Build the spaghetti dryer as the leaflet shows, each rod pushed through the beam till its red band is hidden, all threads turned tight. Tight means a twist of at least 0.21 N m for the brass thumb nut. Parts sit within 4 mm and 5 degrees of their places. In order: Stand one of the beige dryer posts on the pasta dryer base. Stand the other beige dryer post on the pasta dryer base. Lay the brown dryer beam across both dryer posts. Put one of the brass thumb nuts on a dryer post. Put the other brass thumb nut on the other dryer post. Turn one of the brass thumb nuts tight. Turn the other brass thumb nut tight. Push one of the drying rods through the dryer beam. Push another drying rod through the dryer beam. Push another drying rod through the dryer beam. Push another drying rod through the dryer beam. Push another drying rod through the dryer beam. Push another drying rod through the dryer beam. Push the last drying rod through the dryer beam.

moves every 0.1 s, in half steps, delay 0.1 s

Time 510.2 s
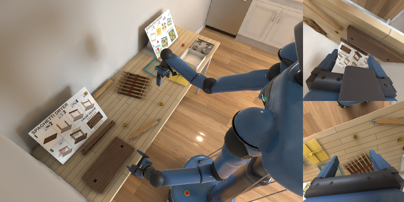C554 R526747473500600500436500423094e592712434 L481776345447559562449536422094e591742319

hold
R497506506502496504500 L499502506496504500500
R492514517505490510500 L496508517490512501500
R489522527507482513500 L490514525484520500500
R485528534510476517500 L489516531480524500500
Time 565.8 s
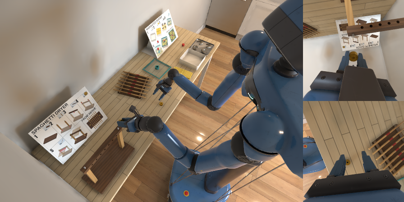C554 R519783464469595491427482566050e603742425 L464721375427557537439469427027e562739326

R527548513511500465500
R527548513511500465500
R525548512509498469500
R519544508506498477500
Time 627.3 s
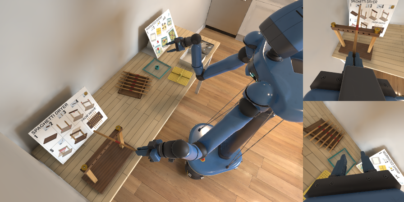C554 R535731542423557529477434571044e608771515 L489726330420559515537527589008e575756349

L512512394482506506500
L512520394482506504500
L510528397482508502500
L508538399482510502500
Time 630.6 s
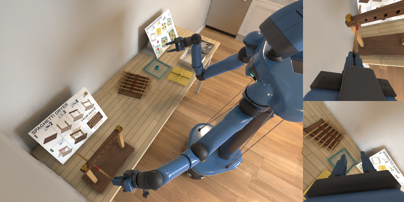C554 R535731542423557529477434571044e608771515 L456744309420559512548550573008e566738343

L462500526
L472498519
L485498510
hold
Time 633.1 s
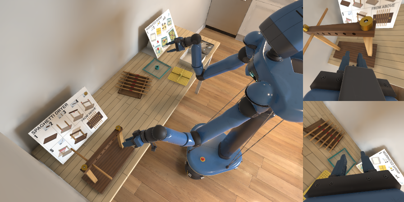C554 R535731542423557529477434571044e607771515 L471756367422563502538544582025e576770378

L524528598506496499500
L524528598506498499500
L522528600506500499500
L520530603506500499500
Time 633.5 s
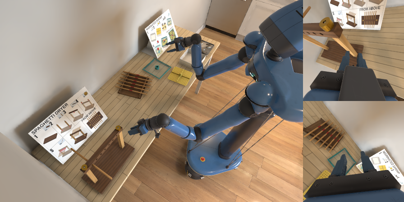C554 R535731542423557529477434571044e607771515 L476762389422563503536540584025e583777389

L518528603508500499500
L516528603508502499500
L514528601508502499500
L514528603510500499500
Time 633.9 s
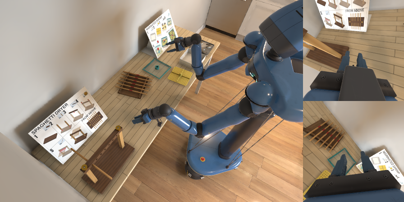C554 R535731542423557529477434571044e607771515 L480768409423563506536536586025e588780398

L512528603510500499500
L512526603510500499500
L512526601512500501500
L512526603512498501500
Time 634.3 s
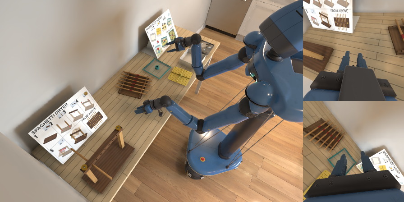C554 R535731542423557529477434571044e607771515 L482774432423563511536529589025e592780406

L512526603514496499500
L512524603516496500500
L514526603516496500500
L516526603516496500500
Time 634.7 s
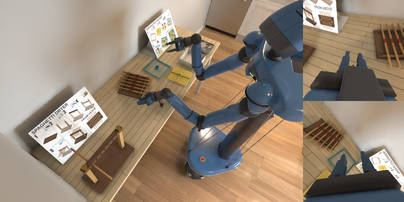C554 R535731542423557529477434571044e607771515 L485780455422561515533519592025e594779414

L518526601516496500500
L522530598516496500500
L523534594518496500500
L522536584516498500500
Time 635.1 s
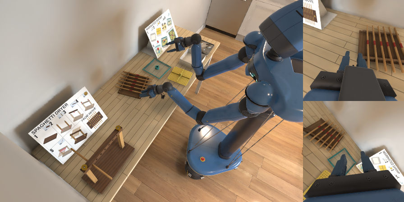C554 R535731542423557529477434571044e607771515 L489786478422559520530508595025e596778421

L518538559512500501500
L511534533508500499500
L505520514
hold
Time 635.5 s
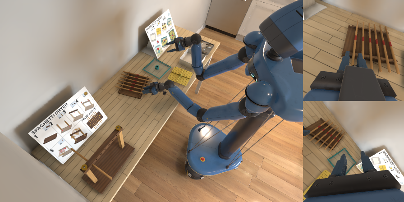C554 R535731542423557529477434571044e607771515 L492794489422557523528500596025e597777424

hold
hold
L498520500
L496538500
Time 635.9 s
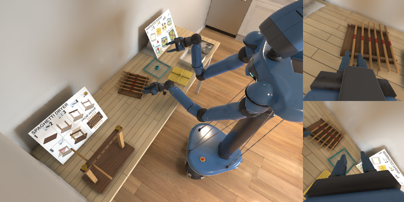C554 R535731542423557529477434571044e607771515 L492796489422557524529500596025e597777424

L498542500
L500532498
L502518498
hold
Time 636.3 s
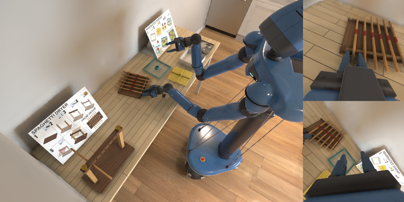C554 R535731542423557529477434571044e607771515 L492803489422557524529500596025e598778423

hold
L500500500498500500474
hold
hold
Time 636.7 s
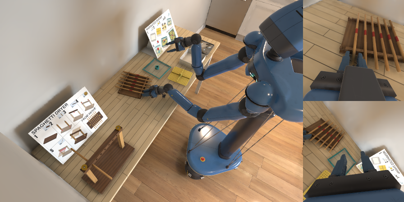C554 R535731542423557529477434571044e608771515 L492803489422558523529501596023e598778423

hold
hold
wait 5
L500498502
hold
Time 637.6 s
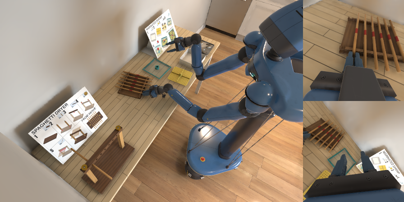C554 R535731542423557529477434571044e607771515 L492803489422558523529501596008e597778423

hold
L500500500
hold
L500498500
L500486500
L500472496
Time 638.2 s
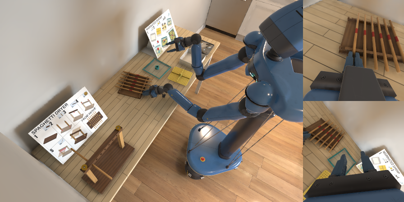C554 R535731542423557529477434571044e607771515 L492803489422558523529501596008e597778423

L488462479500496500500
L476458460500492500500
L466448441500490500500
L463440427500490500500
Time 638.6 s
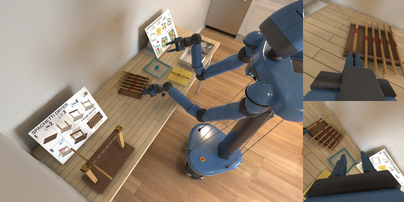C554 R535731542423557529477434571044e608771515 L488794483421558520525501597008e595777422

L464438421498490500500
L468438419498490498500
L472438418500490498500
L476438416498492500500
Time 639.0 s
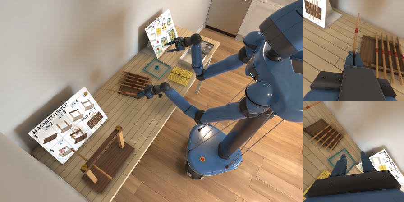C554 R535731542423557529477434571044e608771515 L480781466420559514518501598008e590776418

L480438414498494500500
L484438413500494498500
L489440411498494498500
L493442410498494500500
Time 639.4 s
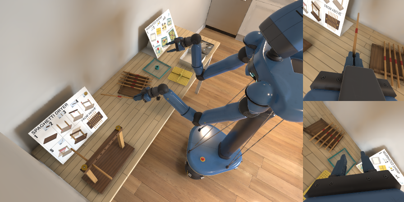C554 R535731542423557529477434571044e608771515 L476767447420559510513502599008e584774412

L498442412498496500500
L501442409496498500500
L507444409496498502500
L511446410496498502500
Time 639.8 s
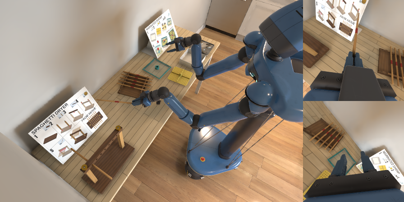C554 R535731542423557529477434571044e608771515 L476754427420559507511504599008e580773405

L513446410496500500500
L517446408494502503500
L521448408492502503500
L523452409492502503500
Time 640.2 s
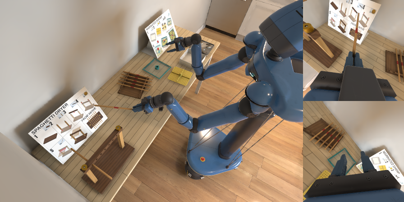C554 R535731542423557529477434571044e608771515 L480741404419558505512509599008e576771396

L527454409492504505500
L529454407490504505500
L529456407488506505500
L531460407488506505500
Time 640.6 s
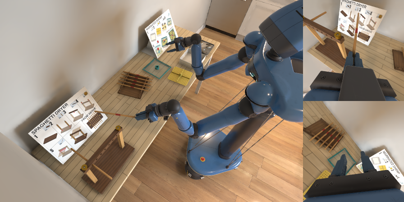C554 R535731542423557529477434571044e608771515 L486731383417555504515516597008e574769385

L531464405486508505500
L531466405484510506500
L529472403482510506500
L527476401482510504500
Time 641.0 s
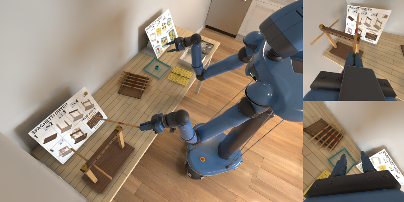C554 R535731542423557528477434571044e608771515 L493725365415552504521527594008e574766370

L522482397484512504500
L518490398484514504500
L514500396484514504500
L508506397486514501500
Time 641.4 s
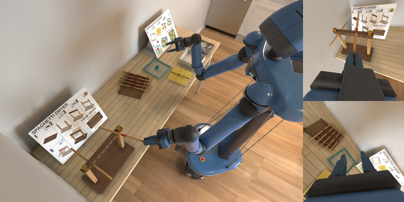C554 R535731542423557529477434571044e608771515 L497722339414551506530540586008e578763355

L504516397488514501500
L502524399490514501500
L501532401492514501500
L499540406492512501500
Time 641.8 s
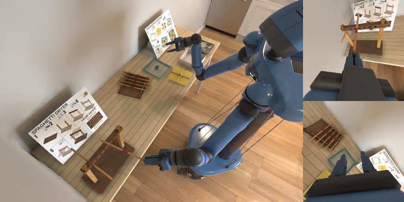C554 R535731542423557529477434571044e608771515 L498726319415551512539546580008e584760343

L495548410494512501500
L492552414496512502500
L485556429498508502500
L477552450498506502500
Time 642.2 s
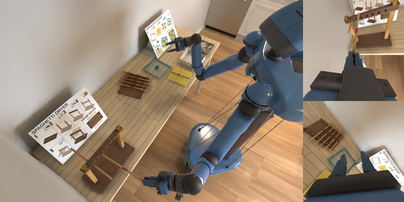C554 R535731542423557529477434571044e607771515 L496739298416551519546549574008e587757336

L470534483
L469512509
L479500516
L493498509
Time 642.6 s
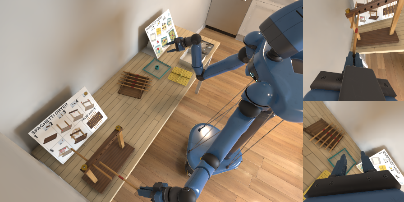C554 R535731542423557529477434571044e608771515 L490743297416550520547550573008e585755336

hold
L502500498500502500500
hold
L500498500
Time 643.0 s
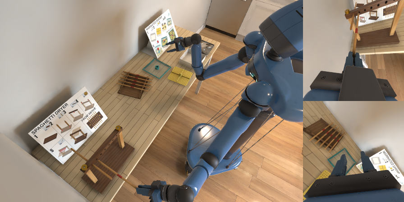C554 R535731542423557529477434571044e607771515 L490743297416550520548550572008e585755336

hold
hold
hold
L500498502
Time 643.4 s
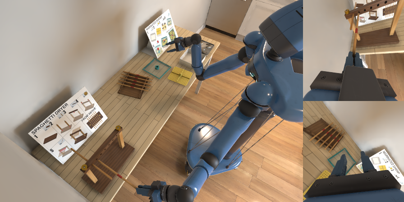C554 R535731542423557529477434571044e607771515 L490743297416550520548550572008e585755336

hold
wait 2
L494502505
L489502509
L487502509
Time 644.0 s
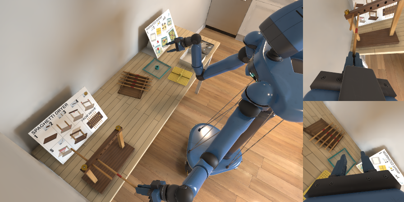C554 R535731542423557529477434571044e607771515 L488743299416550520548550572008e584755337

L485500510
L485498510
L489498509
L494500505
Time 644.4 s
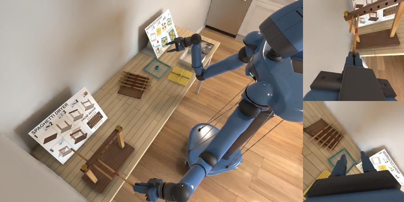C554 R535731542423557529477434571044e607771515 L485743300416551520548550572008e583754338

hold
hold
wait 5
L483500510
L464500522
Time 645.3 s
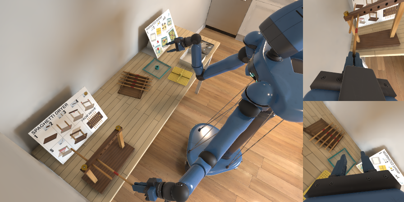C554 R535731542423557529477434571044e607771515 L485744301416550520548550572008e582754338

L455500530
L451500533
L449500533
L451498533
